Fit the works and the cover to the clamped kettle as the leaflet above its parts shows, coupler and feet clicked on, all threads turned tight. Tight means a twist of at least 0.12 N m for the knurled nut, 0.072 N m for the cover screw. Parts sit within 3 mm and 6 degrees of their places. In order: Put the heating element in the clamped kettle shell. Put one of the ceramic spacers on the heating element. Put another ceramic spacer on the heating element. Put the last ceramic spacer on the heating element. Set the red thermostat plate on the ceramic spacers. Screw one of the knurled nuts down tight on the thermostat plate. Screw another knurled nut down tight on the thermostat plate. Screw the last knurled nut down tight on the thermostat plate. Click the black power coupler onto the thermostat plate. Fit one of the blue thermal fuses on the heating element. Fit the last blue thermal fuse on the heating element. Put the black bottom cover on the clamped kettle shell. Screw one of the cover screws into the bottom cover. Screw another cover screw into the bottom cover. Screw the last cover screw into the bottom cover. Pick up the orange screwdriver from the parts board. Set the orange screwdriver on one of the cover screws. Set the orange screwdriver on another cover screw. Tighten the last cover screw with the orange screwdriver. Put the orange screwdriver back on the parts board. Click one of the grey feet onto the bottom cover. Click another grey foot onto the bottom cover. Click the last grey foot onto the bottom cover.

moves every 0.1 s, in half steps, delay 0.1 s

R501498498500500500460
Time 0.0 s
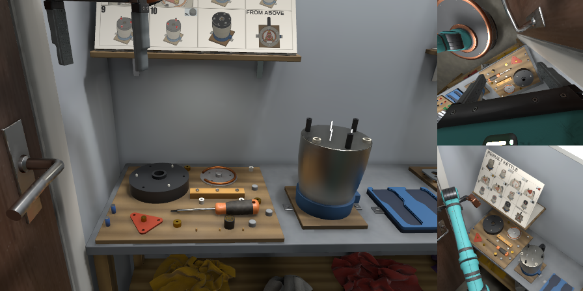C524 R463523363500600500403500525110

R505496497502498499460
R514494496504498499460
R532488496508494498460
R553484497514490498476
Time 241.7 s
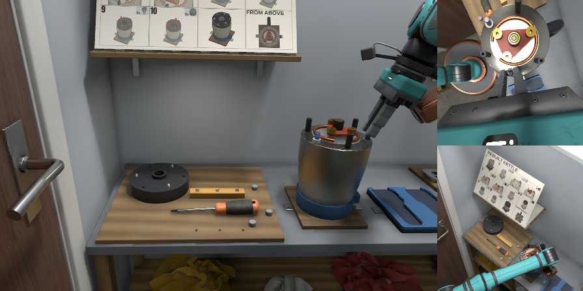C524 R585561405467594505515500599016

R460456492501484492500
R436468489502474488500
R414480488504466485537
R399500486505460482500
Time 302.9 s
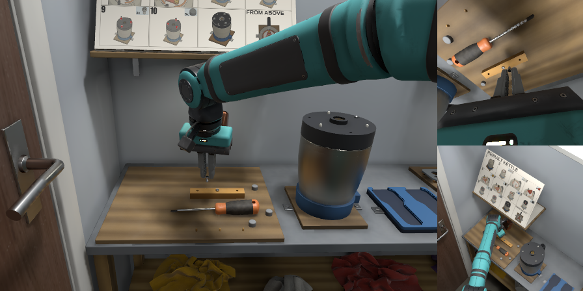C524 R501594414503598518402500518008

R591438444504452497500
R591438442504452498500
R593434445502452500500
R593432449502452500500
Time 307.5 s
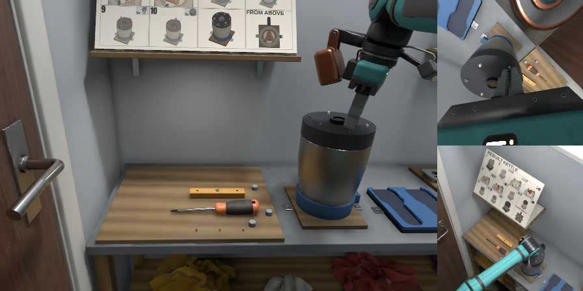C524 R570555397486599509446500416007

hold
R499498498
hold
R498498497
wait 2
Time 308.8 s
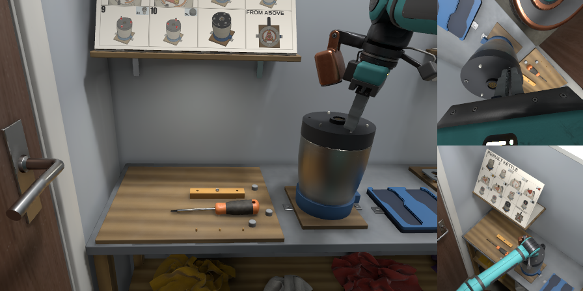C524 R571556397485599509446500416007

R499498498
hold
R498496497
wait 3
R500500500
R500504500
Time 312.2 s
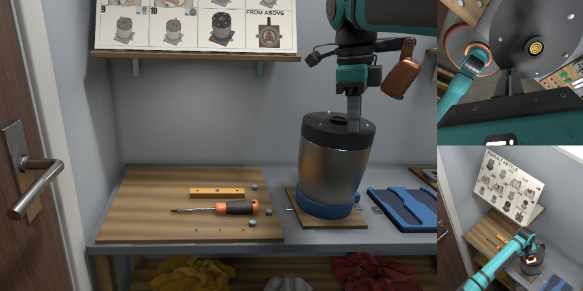C524 R573557396514598489560500580007

R494500498501590501510
R496500500502552501508
hold
R498500499511482506500
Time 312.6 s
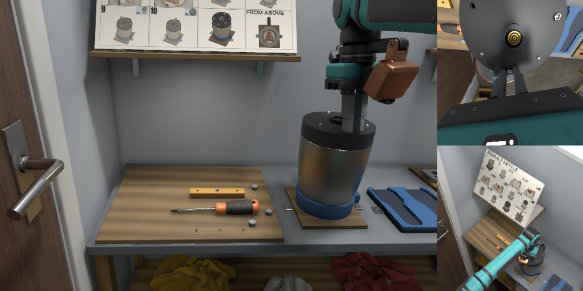C524 R572557396506598483594500533015

R499504504527438513500
R499504504532400517500
R499500502524382515500
R499498502511376509500
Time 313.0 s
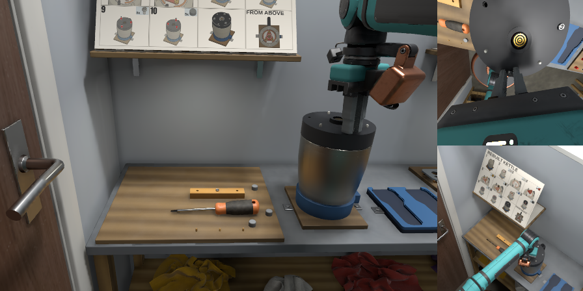C524 R571558396502600495584501554015

R499498501503376503500
R499498498500376500500
R499498498502376499500
R499498498500376500500
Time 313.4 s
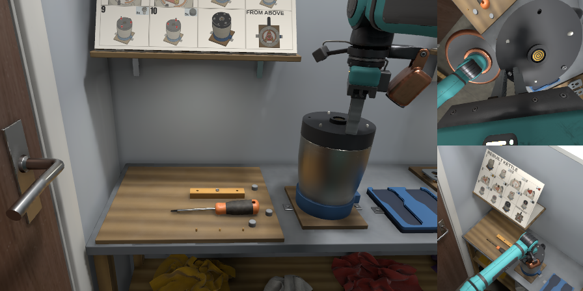C524 R571558397500600500527500596015

R500498498500376500500
R498498498500376500500
R499498498502376501500
R499498497502376501500
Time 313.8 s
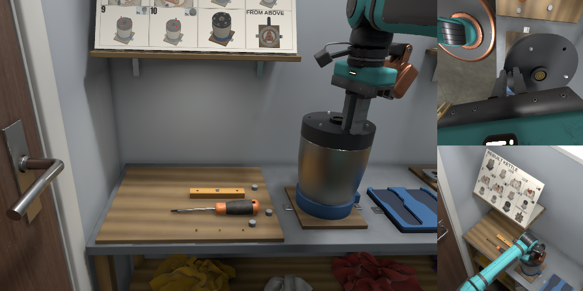C524 R571558397500600499457500591015

R500498497500376500500
R500498497500376500500
R501498497500376500500
R501498497500376500500
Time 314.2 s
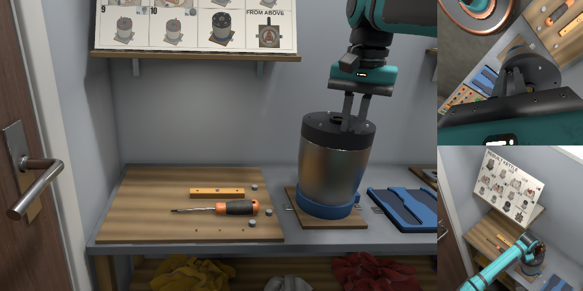C524 R571558397500600500408500540015

R500498498500376500500
R500500498500376500500
R498498498500376500500
R499498497500376500500
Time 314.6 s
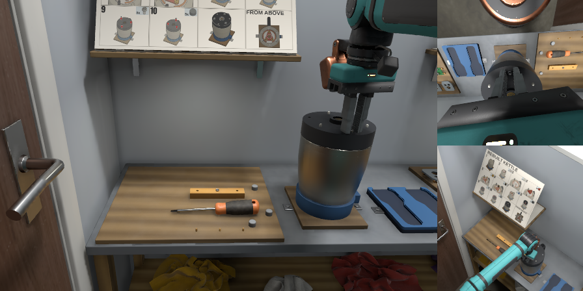C524 R571558397500600500405500470015

R499498497500376500500
R501498498500376500500
R501498499500376500500
R499498498500376500500
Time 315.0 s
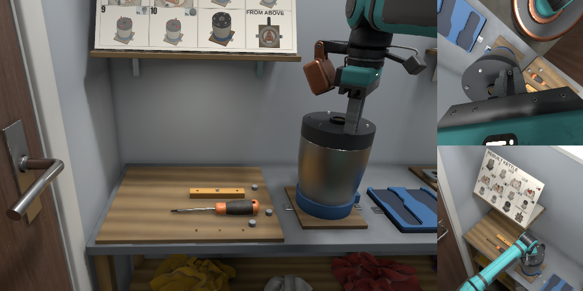C524 R571558396501600500448500415015

R499498498498376501500
R500498498498400500500
R500498498500440500500
R498498498500476500500
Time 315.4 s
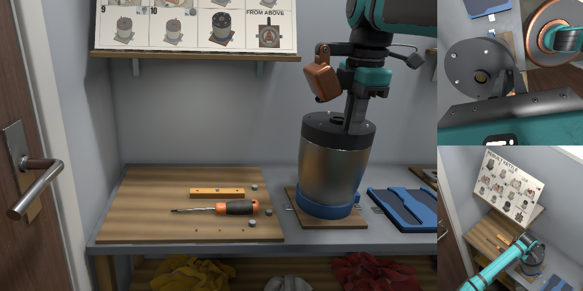C524 R571558396500600500515500401015

R499498498
hold
hold
R501498498500500500485
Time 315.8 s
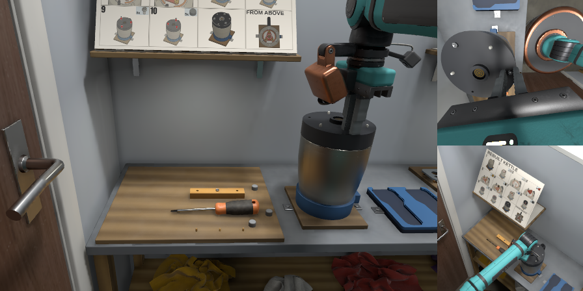C524 R571558397500600500525500403015

hold
hold
hold
R500498500502510501500
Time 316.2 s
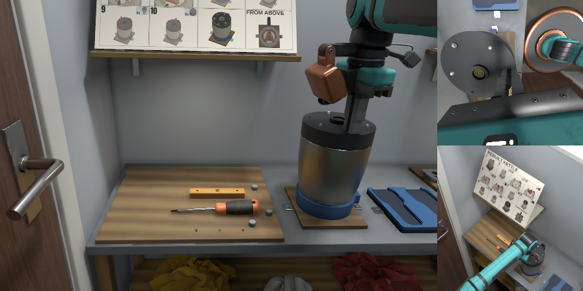C524 R571558396500600500525500403008

R500498500502550501500
R500498500502596500500
R500498500500628500500
R500498498500642500500
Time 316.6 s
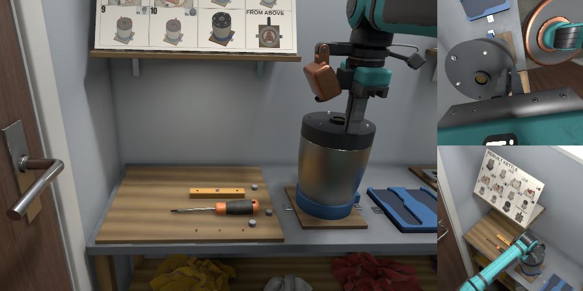C524 R571558396500600500494500400008

R500498498500644500500
R499498498502644499500
R499498498502644499500
R499498499501644499500
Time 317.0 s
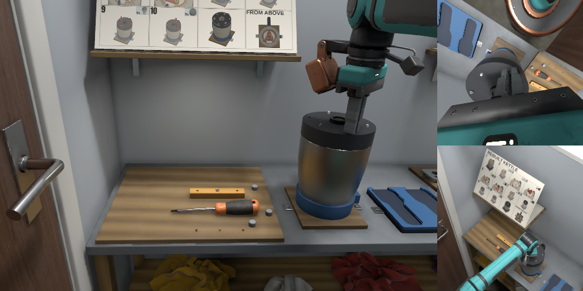C524 R571558396500600500422500437008

R498498499500644500500
R499498497500642500500
R498498498500642500500
R498498498500644500500
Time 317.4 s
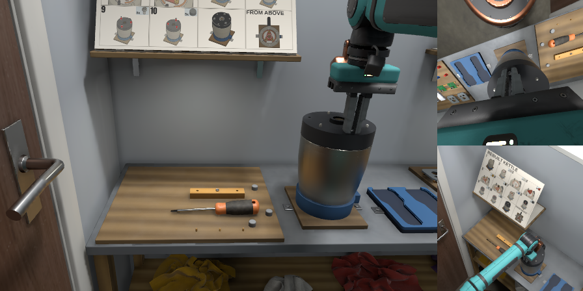C524 R571558397500600500401500514008

R498498499500644500500
R499498498500644500500
R499498498500644500500
R498498499500644500500
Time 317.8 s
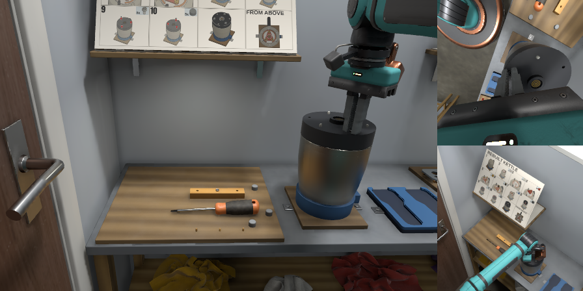C524 R572558396500600500444500583008

R498498499500644500500
R498498499500642500500
R498498498500642500500
R498498498500644500500
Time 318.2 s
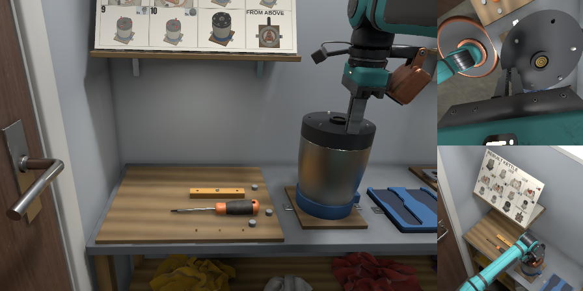C524 R572558396500600500523500597008

R497498499500644500500
R497498499500636500500
R497498500500606500500
R497498500500570500510
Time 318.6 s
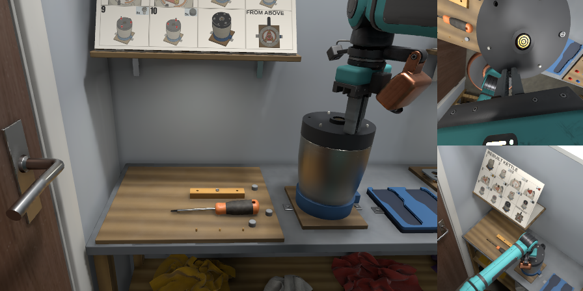C524 R572558396500600500586500550008

R498498499500536500507
hold
hold
R499498497500490500500
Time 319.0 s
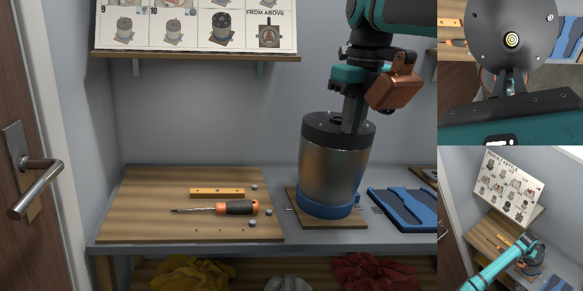C524 R571558396500600500596500529015

R499498498500450500500
R499498497500406500500
R501498498500374500500
R501500498500362500500
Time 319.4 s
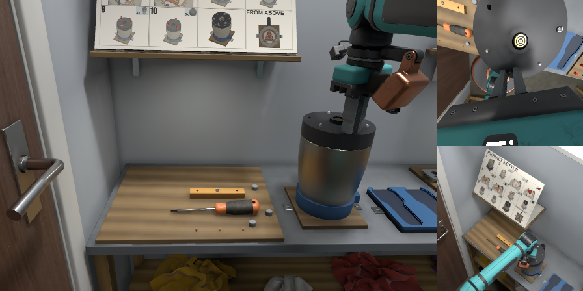C524 R571558396500600500582500558015

R500500500500360500500
R499498498500360500500
R499498498500360500500
R499498496500360500500
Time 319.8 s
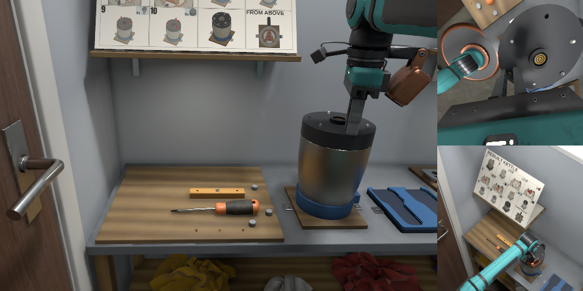C524 R571558397500600500515500599015

R500498498500360500500
R500498498500360500500
R499498497502360501500
R499498497502360501500
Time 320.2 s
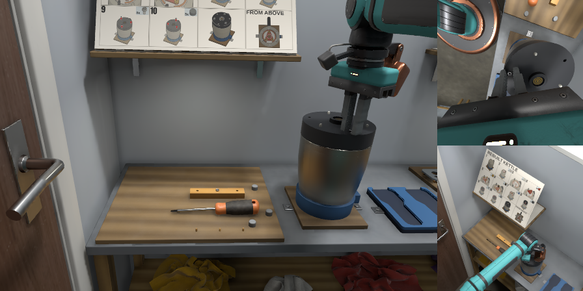C524 R571558397500600500439501579015

R500498497501360501500
R499498498500360500500
R499498498500360500500
R500498498500360500500
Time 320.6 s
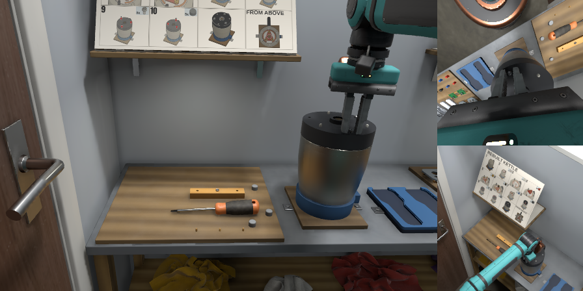C524 R571558397500600500401500510015

R500498498500360500500
R500498498500360500500
R499498497500358500500
R499498497500358500500
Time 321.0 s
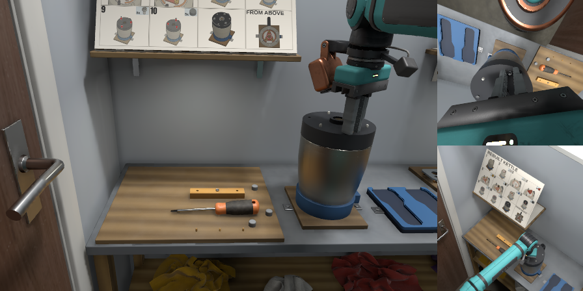C524 R571558397500600500424500435015

R500498497500360500500
R499498498500366500500
R499498498500384500500
R500498498500410500500
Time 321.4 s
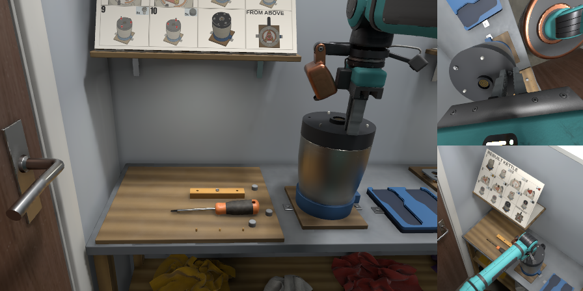C524 R571558396500600500493500400015

R500498498500446500500
R500498498500474500500
hold
hold
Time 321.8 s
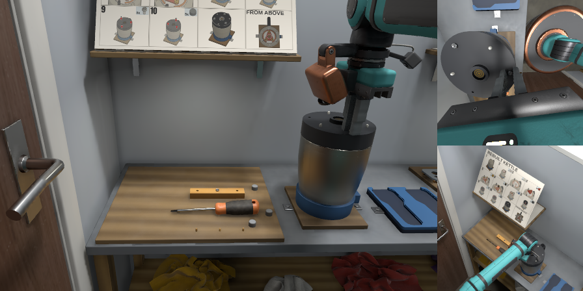C524 R571558396500600500525500403015

hold
R499498498500500500485
hold
hold
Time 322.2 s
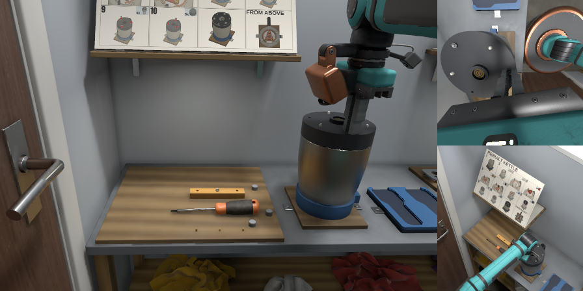C524 R571558396500600500526500403008

hold
R498498499500512500500
R498498499500552500500
R498498500500596500500
R500498500500628500500
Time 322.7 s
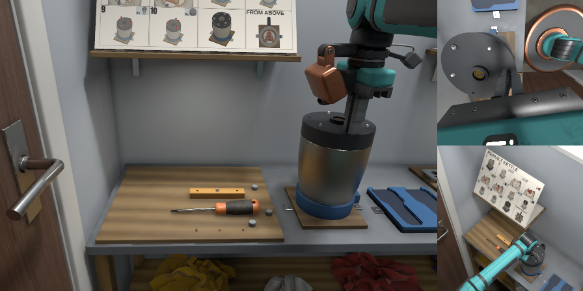C524 R571558396500600500518500402008

R500498498500640500500
R500498498500644500500
R499498498500644500500
R499498498502644499500
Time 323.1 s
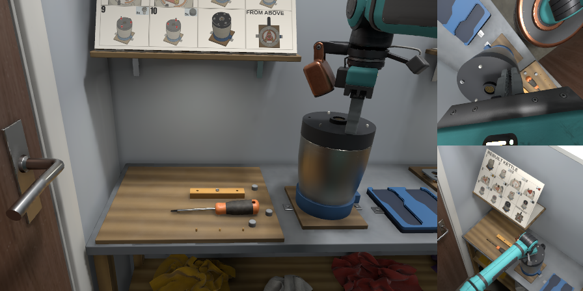C524 R571558396500600500446500416008

R499498499501644499500
R498498499501644498500
R499498497500644500500
R498498498500642500500
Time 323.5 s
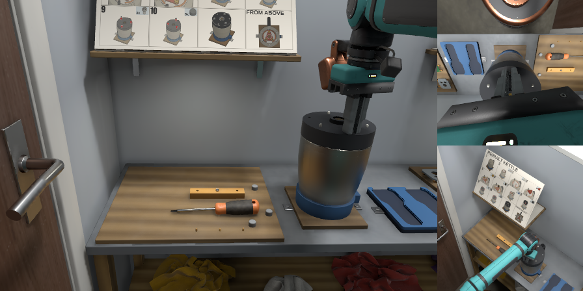C524 R571558396500600500401500484008

R498498498500642500500
R498498499500644500500
R497498499500644500500
R499498498500644500500
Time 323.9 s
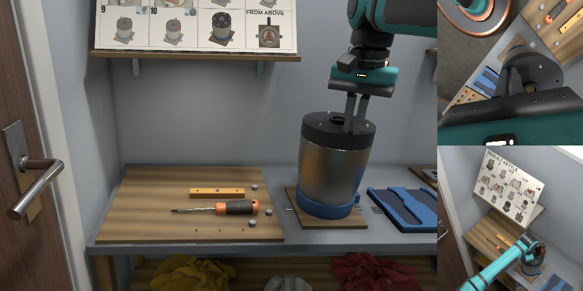C524 R572558396500600500421500561008

R498498499500644500500
R498498499500644500500
R498498499500644500500
R498498500500642500500
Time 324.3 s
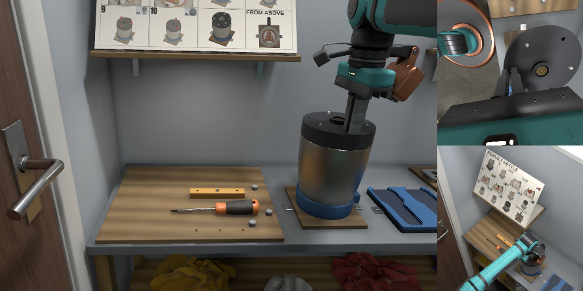C524 R572558396500600500492500600008

R498498498500642500500
R497498499500644500500
R497498499500636500500
R497498500500606500500
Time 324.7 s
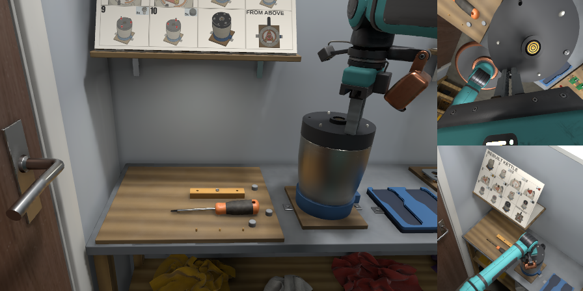C524 R572558396500600500568500573008

R498498499500570500510
R498496499500536500507
hold
hold
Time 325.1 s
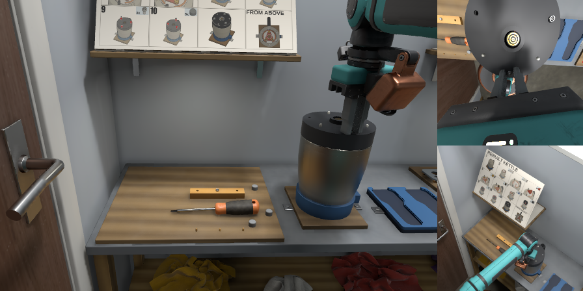C524 R571558396500600500595500531015

R499498497500490500500
R499500498500450500500
R499500497500406500500
R501500498500374500500
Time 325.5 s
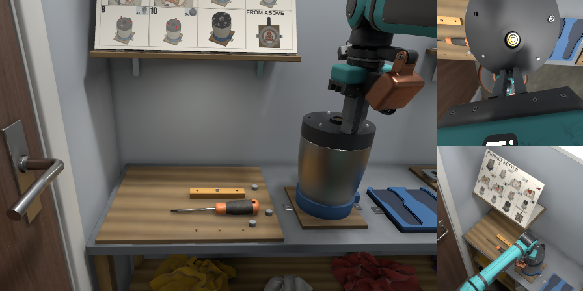C524 R571558396500600500593500536015

R501498498500362500500
R501498498500360500500
R499498498500360500500
R499498498500360500500
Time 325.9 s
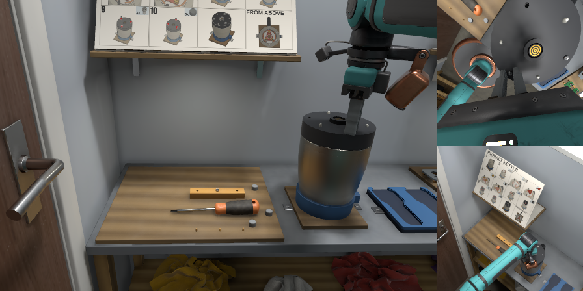C524 R571558396500600500544500590015

R498498499500360500500
R500498498500360500500
R498498498500360500500
R499498497502360501500
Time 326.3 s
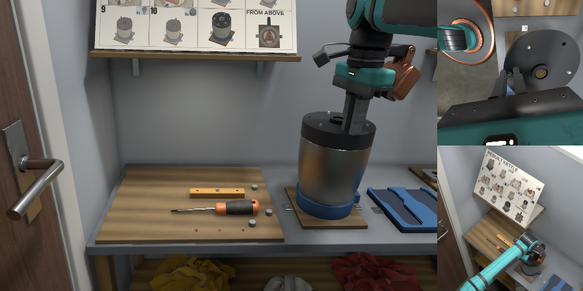C524 R571558397500600500465500594015

R499498497502360501500
R500498497501360501500
R500498497500360500500
R499498498500360500500
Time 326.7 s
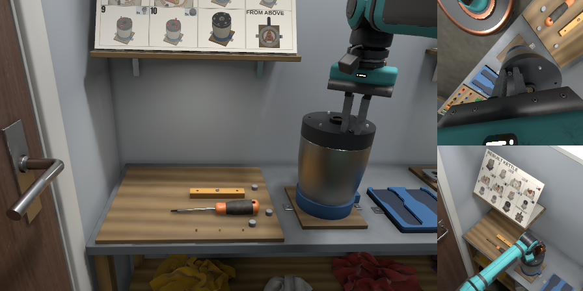C524 R571558397500600500408500540015

R500498498500360500500
R500498498500360500500
R500498498500360500500
R501498498500360500500
